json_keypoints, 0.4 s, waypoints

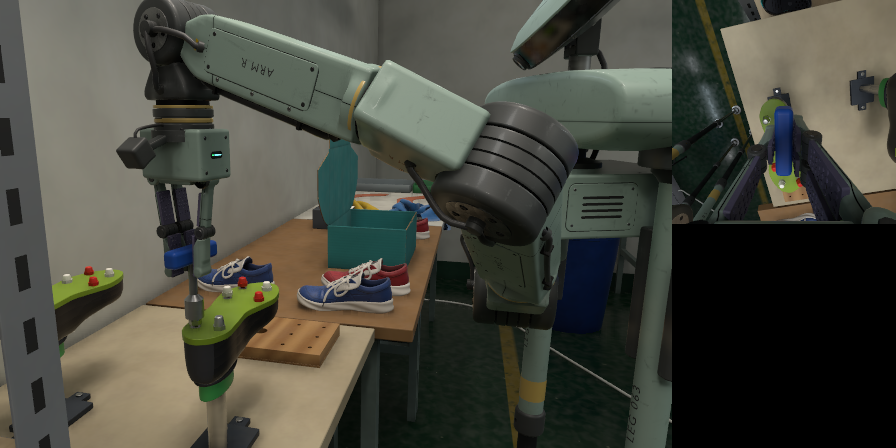R 662 87 257, 0 0 -100, 84 -55 0, 16. Camera 568 680 420, -12 -97 -21, -99 12 0
{"arm": {"points": [661.6, 86.3, 377.4, 646.7, 96.6, 257.4, 677.3, 76.7, 257.4]}}

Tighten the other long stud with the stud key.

{"arm": {"points": [662.1, 86.3, 372.2, 652.2, 85.4, 252.2, 672.3, 88.1, 252.2]}}
